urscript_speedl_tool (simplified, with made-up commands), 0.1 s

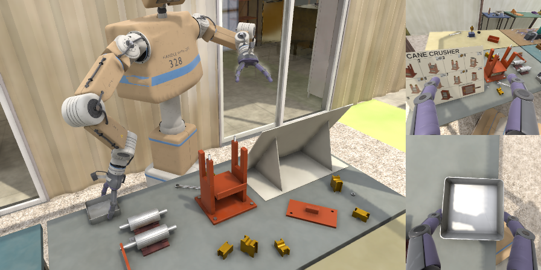R -405 765 855, -37 91 -20, -48 0 88, 106, tips 0 -62 147, 0 60 147. L 195 409 1198, 12 50 -86, -97 -11 -20, 126, tips 0 75 146, 0 -74 147. Base. Camera 788, -2 49 87, 100 5 0

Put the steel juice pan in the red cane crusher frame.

right: speedl(in_tool([0.002, 0.004, -0.022, 0.00, 0.00, 0.00]), a=5)
right: rq_move(72)
right: set_thumb([0.000, 0.000, 0.000])
right: set_index([0.000, 0.000, 0.000])
left: speedl(in_tool([0.000, 0.000, 0.000, 0.00, 0.00, 0.00]), a=5)
left: rq_move(0)
left: set_thumb([0.000, 0.000, 0.000])
left: set_index([0.000, 0.000, 0.000])
set_base([0.000, 0.000, 0.00])
